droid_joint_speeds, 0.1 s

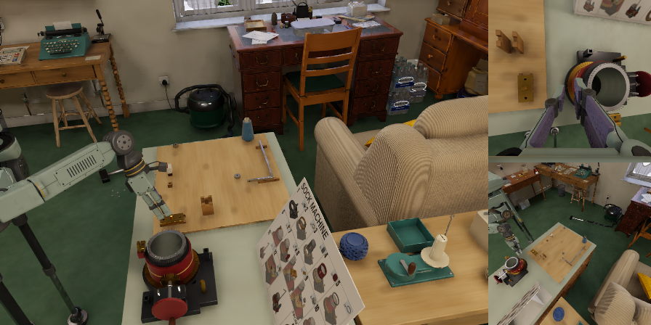R joints 80 106 -80 120 -94 84 44, 696 -170 164, 34 -21 -92, -5 -98 21, 16. Torso joints 611. Base. Camera 839 -1047 942, 10 80 -59, 98 -17 -5

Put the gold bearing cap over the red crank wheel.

[-0.58, -0.04, -0.14, -0.33, 0.51, 0.22, 0.21, 0.87, 0.000, 0.000, 0.000, 0.00]
